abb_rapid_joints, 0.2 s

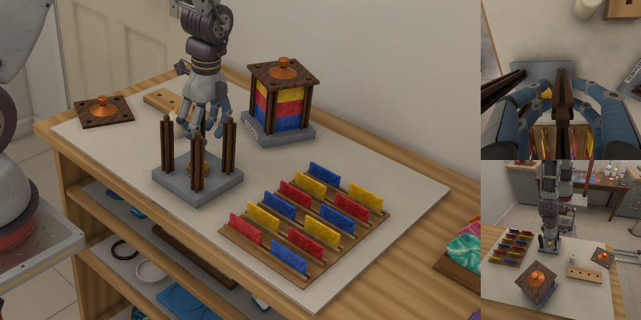R joints -1 37 116 0 27 1, 699 12 964, 0 0 -100, 100 0 0, 35, tips 19 -25 146, 18 26 146, -18 22 147, -18 -22 146. Torso joints 534. Camera -44 -733 1624, 62 54 -57, 68 -73 5
MoveAbsJ [-1.3,36.5,116.2,0.3,27.4,1.1], vmax, fine, tool0;
g_MoveTo 34.9;
Set_thumb [18.7,-25.1,146.1];
Set_index [18.4,25.7,146.0];
Set_middle [-18.4,21.6,146.6];
Set_ring [-18.4,-21.7,146.4];
Set_torso [533.5];

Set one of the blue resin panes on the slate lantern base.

MoveAbsJ [-0.3,31.3,115.7,0.2,33.2,0.1], vmax, fine, tool0;
g_MoveTo 27.9;
Set_thumb [18.7,-21.1,146.1];
Set_index [18.4,21.7,146.1];
Set_middle [-18.4,20.3,146.5];
Set_ring [-18.4,-20.6,146.4];
